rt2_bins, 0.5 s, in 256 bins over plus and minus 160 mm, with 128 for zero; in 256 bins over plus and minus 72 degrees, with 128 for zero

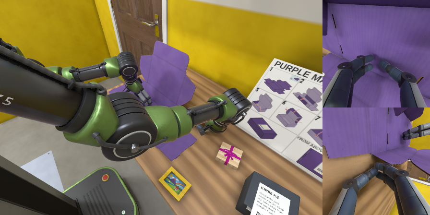R 610 -200 846, -7 76 -64, -5 64 77, 0, tips 0 -4 145, 12 5 146, -12 5 146. L 516 32 845, 21 -39 -90, -3 91 -40, 12, tips 0 15 145, 12 -14 147, -12 -14 147. Base. Camera 247 -448 1371, 42 56 -71, 78 -63 -3

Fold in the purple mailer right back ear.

0 86 141 134 125 123 119 255 128 128 128 128 128 128 128 128 128 128 128 128 128 128 128 173 128 128 128 128 128 128 128 128 128 128 128 128
